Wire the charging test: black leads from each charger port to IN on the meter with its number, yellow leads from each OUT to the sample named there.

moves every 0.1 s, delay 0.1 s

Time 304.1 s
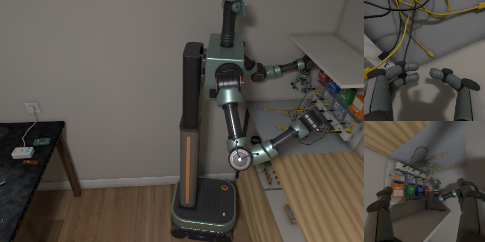C536 R651700517540558571413500549126t500425646i512574647m488574647e560705462 L697744664503599516406497533018t500518629i512483631m488483630e618704655

L492521503497457499500
L495523504498459498500
L497524505499466498500
L497526505500474498500
L498523504500485499500
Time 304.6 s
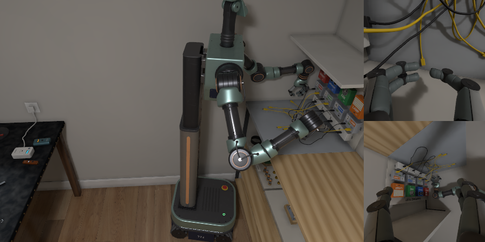C536 R652700517540558571413500549126t500425646i512574647m488574647e560705462 L694757666495599512405499470018t500518629i512483631m488483630e618704655

L498519504
L499510502
hold
hold
hold
hold
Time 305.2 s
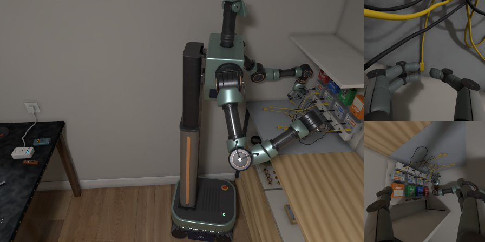C536 R651700517540558571413500549126t500425646i512574647m488574647e560705462 L694762667495599512406500465018t500518629i512483631m488483630e617704655

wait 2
L499507504497498498500
L500516507493496497500
L499520508493496497500
L500519507494497497500
L499515504496498498500
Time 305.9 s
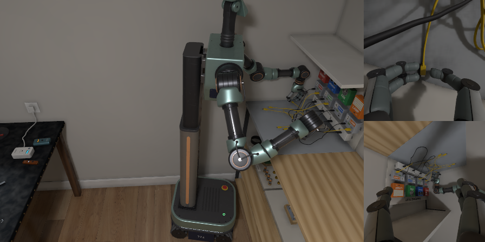C536 R651700518540558571413500549126t500425646i512574647m488574647e560705462 L694770669498600504408500460018t500518629i512483631m488483630e616704658

L499510501
hold
L499502499
hold
hold
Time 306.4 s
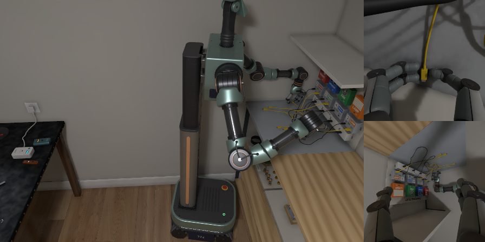C536 R651700517540558571413500549126t500425646i512574647m488574647e560705462 L695772670499600502409500459017t500518629i512484630m488483630e617704659

Lt500497501i500503501m500504501
Lt500496501i500504501
Lm500505500
Lt500496500i500505500m500505500
Li500505500m500505500
Lt500502500m500499500
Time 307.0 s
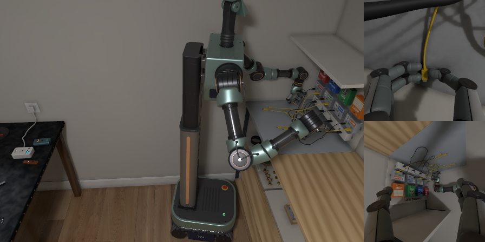C536 R651700517540558571413500549126t500425646i512574647m488574647e560705462 L695772669499600502409500459008t500513629i512489630m488489631e617704659

Lt500501500i500500501m500501500
Lt500493496i500505497m500507497
Lt500485491i500511494m500513493
Lt500481487i500515491m500516490
Lt500481487m500517490
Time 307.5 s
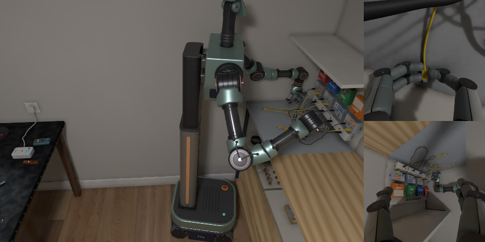C536 R651700517540558571413500549126t500425646i512574647m488574647e560705462 L695772669499600502409500459005t500513629i512492629m488489630e617704659

hold
hold
L499499500t500481486i500514491
hold
hold
hold
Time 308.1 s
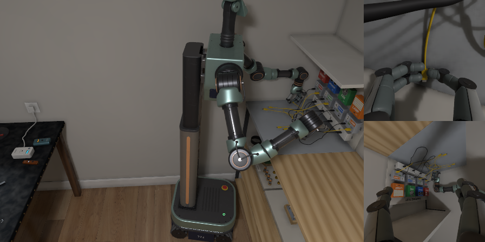C536 R651700517540558571413500549126t500425646i512574647m488574647e560705462 L695772669499600502409500459004t500512629i512492630m488489631e617704658

Lt500482487i500513492
Lt500489492i500507495m500510494
Lt500499498i500497499m500500498
L499500501t500504501i500492501m500495500
Lt500505501i500492501m500495500
Lt500505501i500493501m500495500
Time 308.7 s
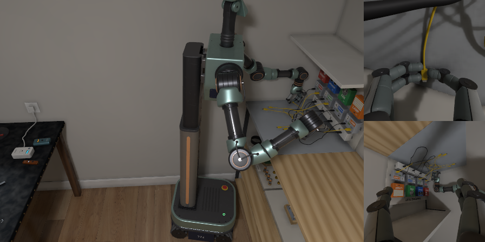C536 R651700517540558571413500549126t500425646i512574647m488574647e560705462 L695772670499600502409500460011t500515629i512487630m488486630e617704659

Lt500504501i500495501m500498500
Lt500503501i500496501
hold
L498502500499500499500t500502501
L497503500i500499501
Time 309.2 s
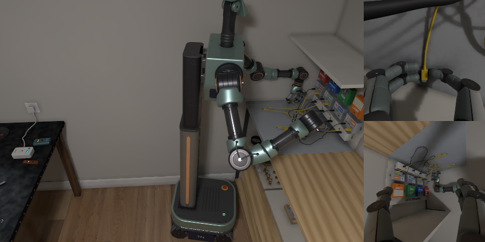C536 R651700517540558571413500549126t500425646i512574647m488574647e560705462 L695772670500600501409500460017t500518629i512483630m488484630e617704659

L497503500499500500500t500499500
Lt500495499i500503499m500503499
Lt500492497i500506498m500506498
Lt500491496i500508497m500507497
Li500505498
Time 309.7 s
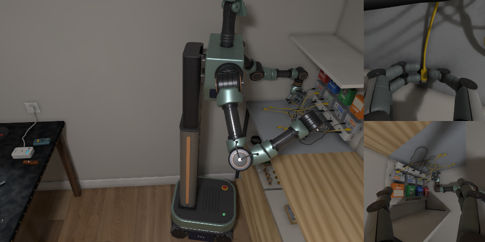C536 R651700517540558571413500549126t500425646i512574647m488574647e560705462 L695772670500600501409500460007t500512627i512487628m488487628e616704659

Lt500499500i500500501m500501500
Lt500502502i500497502m500499502
hold
Li500498502
hold
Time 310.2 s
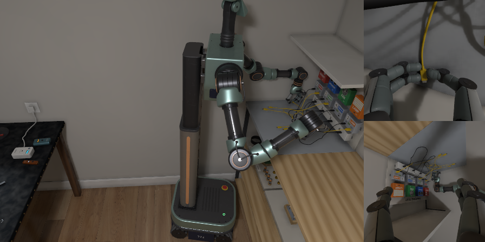C536 R651700517540558571413500549126t500425646i512574647m488574647e560705462 L695772670500600501409500460009t500512628i512486629m488487629e616704659

hold
Lt500499500i500501500m500502500
Lt500492496i500506498m500507497
Lt500486491i500511494m500512494
Lt500483489i500514493m500515492
hold
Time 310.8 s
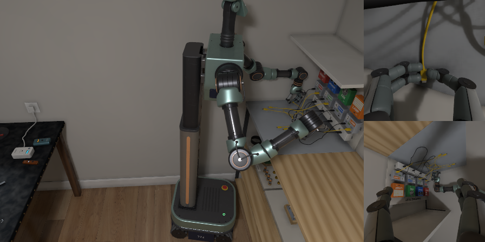C536 R651700517540558571413500549126t500425646i512574647m488574647e560705462 L695772670500600501409500460005t500511628i512490628m488487629e616704659

Lm500516492
Lt500483488i500513493
Lm500517492
hold
L499498499501501500500
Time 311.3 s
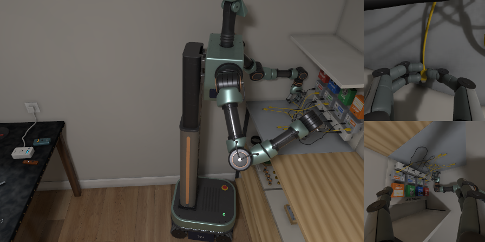C536 R651700517540558571413500549126t500425646i512574647m488574647e560705462 L695772670500600501409500459005t500511628i512490629m488487630e616704659

L497488497505502502500
L495474494509505504500t500482487i500513492m500518490
L490461489513512506500
L485456485514521506500
L484458485512532506500
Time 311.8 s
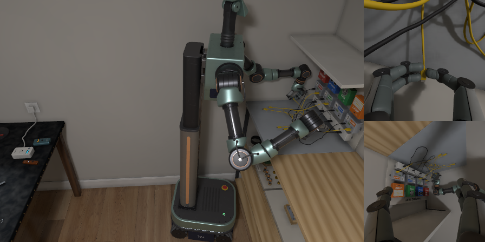C536 R652700517540558571413500549126t500425646i512574647m488574647e560705462 L691758666495598518403499476004t500510629i512490629m488487631e615707654

L487464488509538505500
L492468488508542504500
L497472488506542503500
L501473487505543502500
L503476487504543501500
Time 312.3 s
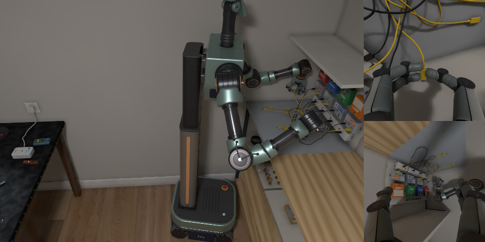C536 R651700517540558571413500549126t500425646i512574647m488574647e560705462 L689742660508595530411493546004t500510629i512490629m488487631e609713650

L506476488503544500500
L507478489501542500500
L509481491500535499500
L509486492499528499500
L507489495498521499500
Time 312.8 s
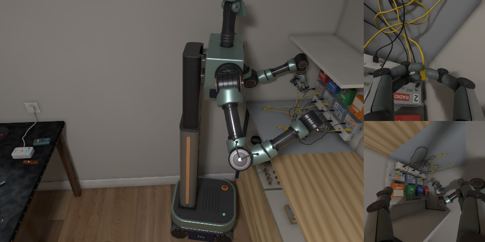C536 R651700517540558571413500549126t500425646i512574647m488574647e560705462 L693732654527594520459492591004t500510629i512490629m488487631e607713653

L505492497498514500500
L502496498499507500500
hold
L498499500
hold
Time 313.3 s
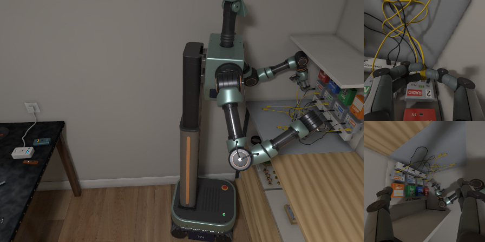C536 R651700517540558571413500549126t500425646i512574647m488574647e560705462 L695730652530594515471494596004t500510629i512490629m488487631e608712655

hold
hold
L499500501
L499500502 B500499500
L499499503 B501498500
L499499503 B501497500
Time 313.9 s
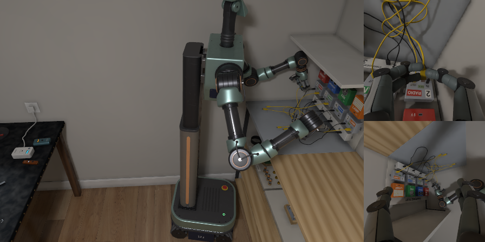C536 R651700517540558571413500549126t500425646i512574647m488574647e560705462 L695731653530594515471494595004t500510629i512490629m488487631e608712655

L499499503 B501496500
L499499504 B501494501
L498498506 B502493501
L498498508 B502492501
L499499508500501500500 B502492501
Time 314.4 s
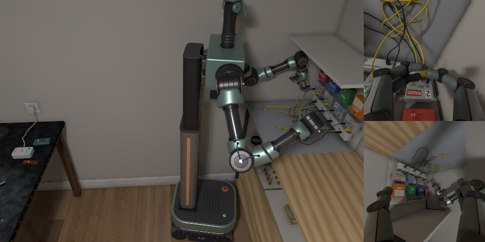C536 R652700514540558571413500549126t500425646i512574647m488574647e561705459 L695730653530594515471494595004t500510629i512490629m488487631e607711655

L499499509 B502491501
L498499510 B502490501
L498499511 B503488501
L498499511 B503487501
L498499511 B503487501
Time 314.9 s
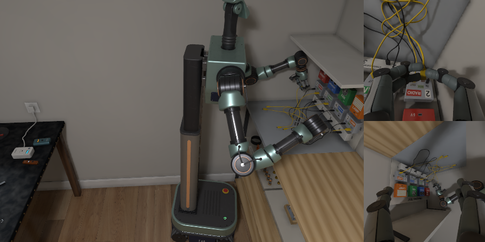C536 R653700509540558571412500548126t500425646i512574647m488574647e561705453 L695730653530594515471494596004t500510629i512490629m488487631e606709655

L499499512 B503486501
L498499514 B503486501
L498499515 B504485501
L498499514500501500500 B504485502
L499498515 B504484502
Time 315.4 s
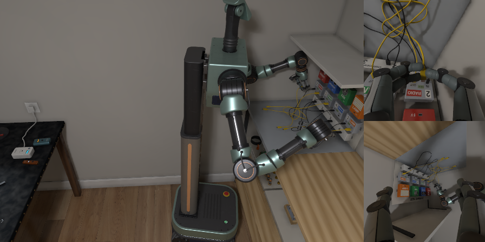C536 R654700502539558572412500548126t500425646i512574647m488574647e563705446 L695731653530594515471494596004t500510629i512490629m488487631e605707655

L499499515 B504483502
L498499515 B504483501
L498499516 B504483501
L498498515 B504483501
L498499517 B504483502
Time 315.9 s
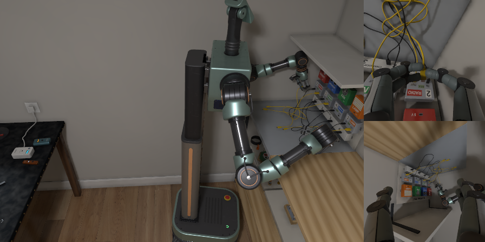C536 R655700493539558572412500547126t500425646i512574647m488574647e564705437 L695730653530594515471494596004t500510629i512490629m488487631e604703653

L498499517 B504482502
L498499516500501499500 B504482502
L498498516 B504482501
L498499516 B504483502
L498499516 B504483502
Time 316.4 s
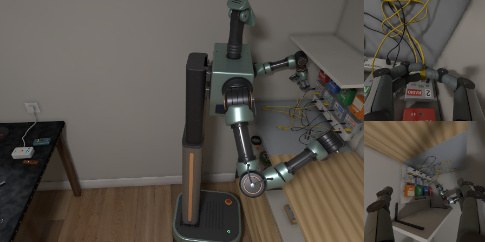C536 R656700485538558572412500547126t500425646i512574647m488574647e566705428 L695731653530594515471494596004t500510629i512490629m488487631e601699650

L498499516 B504483502
L498499515 B504483501
L498499515 B504484501
L498498514500501500500 B504485501
L498498513 B504485501
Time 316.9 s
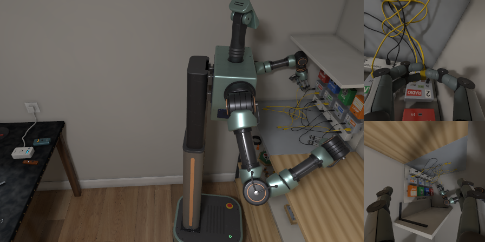C536 R658700477538558572411500546126t500425646i512574647m488574647e568705419 L695731653530594515471494596004t500510629i512490629m488487631e600696647

L499499513 B504486502
L499499513 B503486502
L498498512 B503487501
L498499511 B503488501
L498498510 B503489501
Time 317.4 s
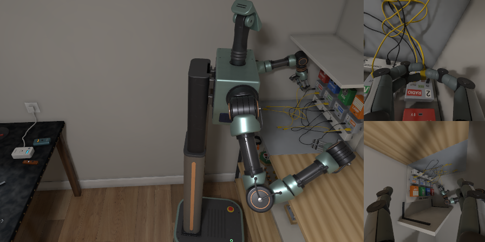C536 R659700470538558573411500546126t500425646i512574647m488574647e569705412 L695731653530594515471494596004t500510629i512490629m488487631e600693643

L499499510 B502489501
L498499508 B502490501
L498499507 B502492501
L498499506 B502493501
L499499507 B501494500
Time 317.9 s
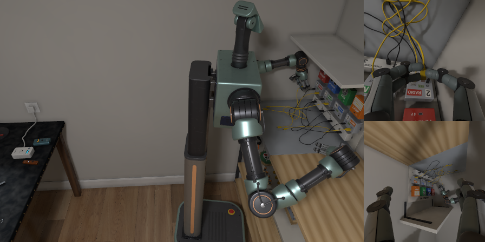C536 R660700466537558573411500546126t500425646i512574647m488574647e570705408 L695731653530594515471494595004t500510629i512490629m488487631e599691640

L499499506 B501494500
L498498503 B501496500
L498498502 B501497501
hold
L499500501500501500500 B500499500
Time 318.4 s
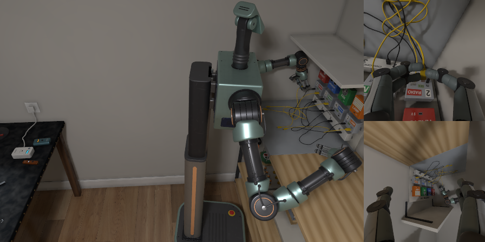C536 R660700464537558573411500545126t500425646i512574647m488574647e570705406 L695730653530594515471494595004t500510629i512490629m488487631e599690639

hold
hold
hold
hold
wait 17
L504491505500503498500
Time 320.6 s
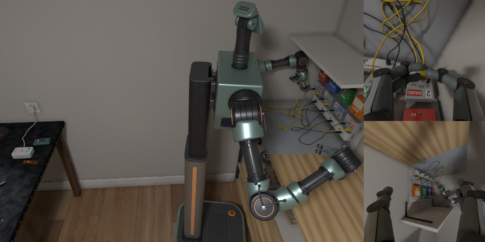C536 R660700464537558573411500546126t500425646i512574647m488574647e570705406 L695731653530594515471494596004t500510629i512490629m488487631e599690639

L512484512499507496500
L523479518498513491500
L532481518497517488500
L537486514498514490500
L537492507499508495500
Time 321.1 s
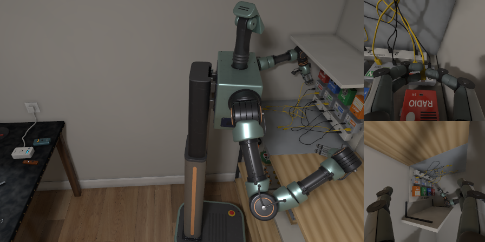C536 R660700464537558573411500546126t500425646i512574647m488574647e570705406 L708723660545589504491500600004t500510629i512490630m488487631e606686638

L532495501
L522496499
L510497499
L501498500
hold
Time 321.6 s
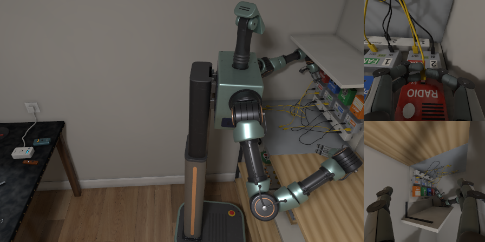C536 R660700464537558573411500546126t500425646i512574647m488574647e570705405 L719722661546589502495500600004t500510629i512490630m488487631e618683630

hold
hold
hold
hold
hold
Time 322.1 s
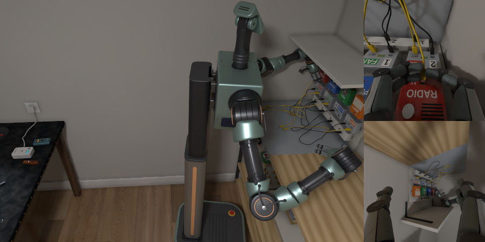C536 R660700464537558573411500546126t500425646i512574647m488574647e570705406 L719722661546589503494500600004t500510629i512490630m488487631e618683630

hold
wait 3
L498498498
hold
hold
hold
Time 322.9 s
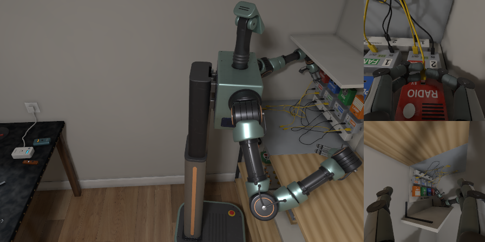C536 R660700464537558573411500546126t500425646i512574647m488574647e570705405 L718722661546589503494500600004t500510629i512490630m488487631e618683630

hold
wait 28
L501498500500501500500
L503498500499501500500
L504499499499501500500
L504499499
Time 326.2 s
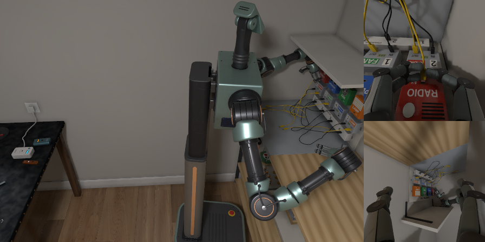C536 R660700464537558573411500546126t500425646i512574647m488574647e570705405 L719722661546589501495501600004t500510629i512490630m488487631e620682629

L504499499
L503498500
L503498500
L502498500
L502496500
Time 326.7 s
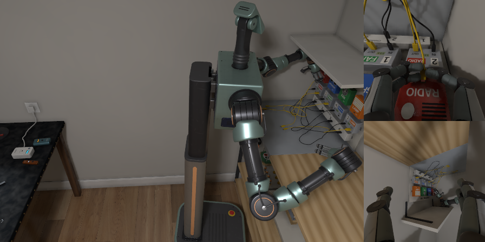C536 R660700464537558573411500546126t500425646i512574647m488574647e570705405 L722722661546589501496501600004t500510628i512490630m488487631e623680628

L502495500
L502494499
L502493499
L502491499
L502491499
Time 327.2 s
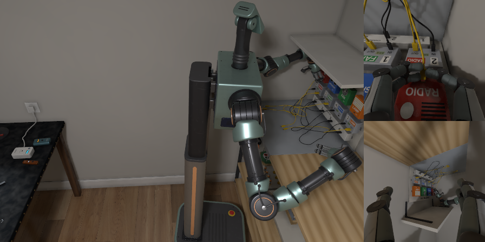C536 R660700464537558573411500546126t500425646i512574647m488574647e570705406 L722721661545589501496501600004t500510629i512490630m488487631e624680627

hold
hold
L503492499
hold
L504491499
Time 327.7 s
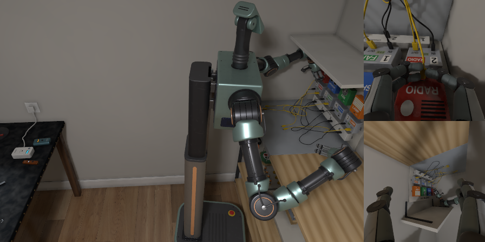C536 R660700464537558573411500546126t500425646i512574647m488574647e570705406 L722720661545589501496501600004t500510629i512490630m488487631e624679627

L504492499
L505492499
hold
hold
L506492499
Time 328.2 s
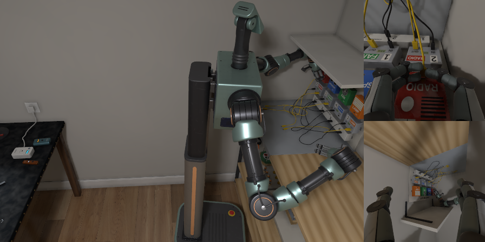C536 R660700464537558573411500546126t500425646i512574647m488574647e571705406 L722720661545589501496501600004t500510629i512490630m488487632e625679627

L507490499
hold
hold
L506493499
hold
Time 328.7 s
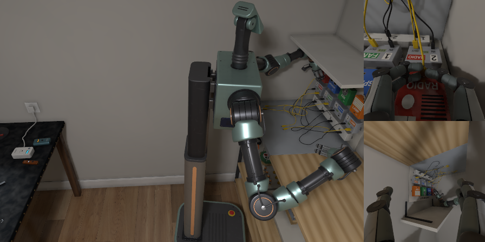C536 R660700464537558573411500546126t500425646i512574647m488574647e571705406 L722719661544590501496501600004t500510629i512490629m488487632e625678627

hold
L508493499
L509493499
hold
hold
L510493499
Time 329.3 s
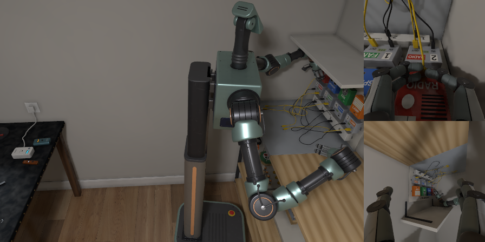C536 R659700464537558573411500546126t500425646i512574647m488574647e571705406 L722719661544590501496501600004t500510629i512490629m488487632e626677626

L511492500
hold
L509493499
hold
hold
L505494499
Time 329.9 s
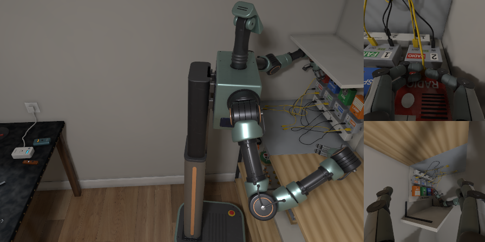C536 R659700464537558573411500546126t500425646i512574647m488574647e571705406 L723719661544590501496501600004t500510629i512490629m488487632e627676625

L502495499t500482486i500515492m500519487
L501495499t500487491i500510495m500514491
Lt500499497i500501499m500504495
Lt500507501i500494501m500497498
Lt500509502i500493502m500496499
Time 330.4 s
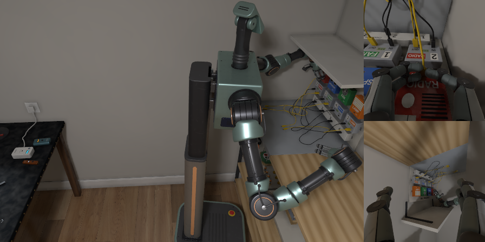C536 R660700464537558573411500546126t500425646i512574647m488574647e570705406 L723719661545589501496501600005t500511628i512490628m488487631e625678627

Lt500509502i500492503m500495500
Lt500504500i500492503
Lt500500499i500492503m500499500
L500498498i500492504
L489499498t500499500i500496502
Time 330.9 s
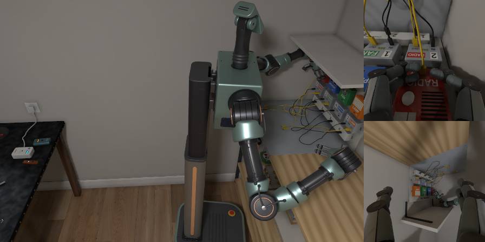C536 R660700464537558573411500546126t500425646i512574647m488574647e570705406 L724718661546589501496501600019t500519629i512482630m488483630e625678627

L475501497i500502500
L461504496501500499500i500503499
L453507494501499499500i500503499
L450512490500493501500
L450517486499485502500
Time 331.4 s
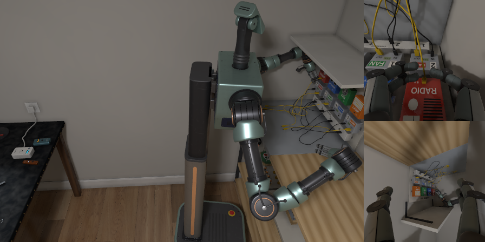C536 R660700464537558573411500545126t500425646i512574647m488574647e570705405 L708720659547588504494499600018t500518629i512482631m488483630e601685641

L457519484499475502500
L465520485498466503500
L472519488497461503500
L474519491497459504500
L475518493497458504500
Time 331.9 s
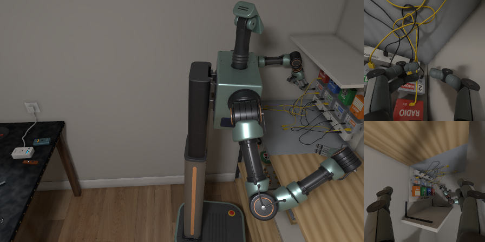C536 R660700464537558573411500546126t500425646i512574647m488574647e571705406 L689731653535591523444500583018t500518629i512483631m488483630e589687644

L476517494496457503500
L477515496495458502500
L478515497495458502500
L479515498495459502500
L479515500494459501500
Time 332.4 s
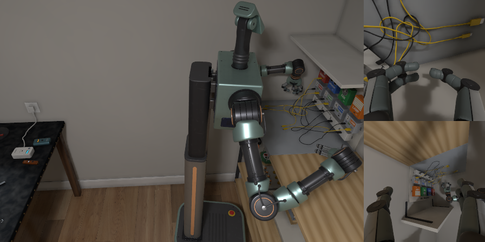C536 R660700464537558573411500546126t500425646i512574647m488574647e570705406 L676740650508594532402500522018t500518629i512483631m488483630e594697636

L479514502494459500500
L478512502494459499500
L477512503494458498500
L476512504495458497500
L477512505495459496500
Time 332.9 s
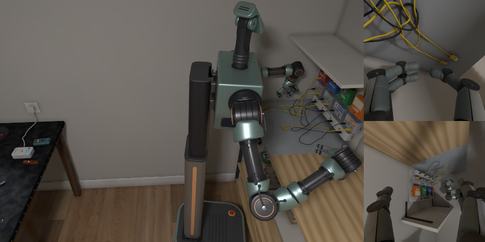C536 R660700464537558573411500546126t500425646i512574647m488574647e570705406 L665747651488597520413500451018t500518629i512483631m488483630e592695638

L476512506496458495500
L475512507496458495500
L474512508497459495500
L476513509498462495500
L479513508499468496500
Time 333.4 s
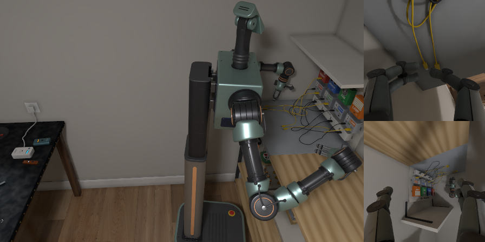C536 R660700464537558573411500546126t500425646i512574647m488574647e570705406 L653755654487599505469501405018t500518629i512483631m488483630e581682649

L484514506499477496500
L489515504499486496500
L494512502
L497505500500498499500
hold
